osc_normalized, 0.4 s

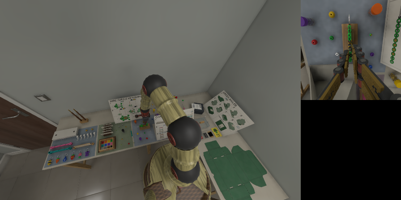R 501 64 117, 0 3 -100, 100 -10 0, 7. Base. Camera 50 168 1108, 58 -21 -79, -33 -94 0

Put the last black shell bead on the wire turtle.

[-0.010, 0.002, -0.136, 0.000, 0.000, 0.000, 0.93, 0.000, 0.000, 0.000]
